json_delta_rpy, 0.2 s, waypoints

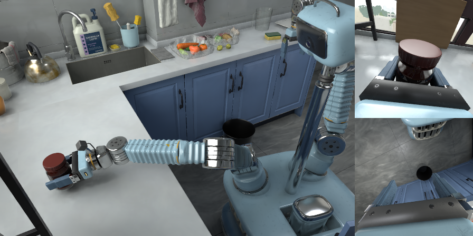R 424 -202 144, 0 0 -100, 0 100 0, 94. L 2 897 70, -7 99 -15, 100 7 0, 73. Camera -644 609 695, 79 -16 -60, -23 -97 -5

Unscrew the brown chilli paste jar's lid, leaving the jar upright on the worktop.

{"right": {"position": {"x": -0.2, "y": 0.0, "z": -0.1}, "rotation": {"roll": 0.1, "pitch": 0.0, "yaw": 0.0}}, "left": {"position": {"x": -0.3, "y": -0.2, "z": 4.7}, "rotation": {"roll": 0.1, "pitch": 0.0, "yaw": 0.0}, "grip": 0.68}}
